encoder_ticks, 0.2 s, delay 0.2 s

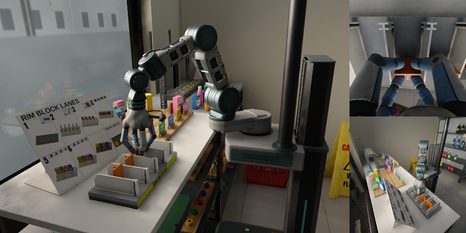R joints -38 -8 15 108 2 55 0, 456 361 963, 4 1 -100, 72 69 4, 26, tips 0 -23 157, 22 0 158, 0 23 157, -23 0 157. Torso joints 595. Base. Camera 5 1202 1395, 32 -89 -31, -94 -33 -4
1621,1951,2216,3281,2075,2671,2049,26,0,-23,157,22,0,158,0,23,157,-23,0,157,595,0,0,2048

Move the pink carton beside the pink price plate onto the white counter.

1621,1951,2192,3258,2079,2720,2046,26,0,-23,157,22,0,157,0,22,157,-24,0,157,595,0,0,2048
